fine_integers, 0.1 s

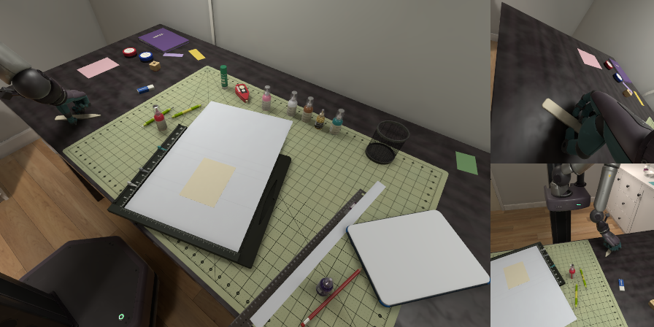R 404 234 -4, 0 0 -100, 69 72 0, 13, tips 17 26 107, 17 65 108, 6 43 74, -10 40 66, -22 39 60. Camera 219 -648 575, 50 40 -76, 62 -78 0
40361,23441,-364,11728,29103,-4,1313,1703,2625,10673,1741,6530,10793,637,4346,7433,-989,3975,6648,-2171,3914,6006

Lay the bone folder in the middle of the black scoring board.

40358,23438,-378,11730,29104,-9,868,1804,2925,10673,1841,6030,10793,621,4358,7394,-994,3974,6657,-2154,3915,6014
